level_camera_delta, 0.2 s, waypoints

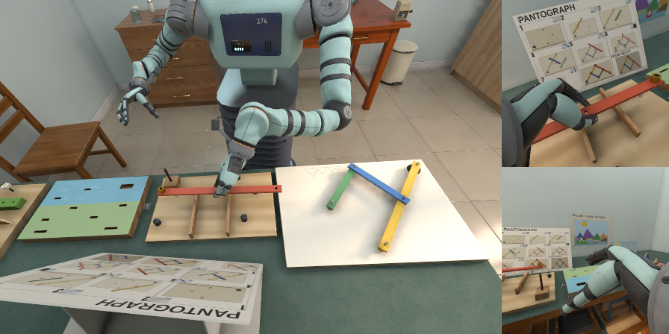R -377 423 597, 45 57 -69, -61 -37 -70, 81, tips 13 -10 103, 18 89 104, 3 90 105. L -122 483 347, -53 85 1, 1 -1 100, 7, tips 13 -25 104, 13 -53 105, 6 -37 54. Base. Camera 1380, -5 75 66, 100 7 0

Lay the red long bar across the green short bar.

R500500500500500500500 L501495500500500500493t501491497i501510497m500499499 B500500500
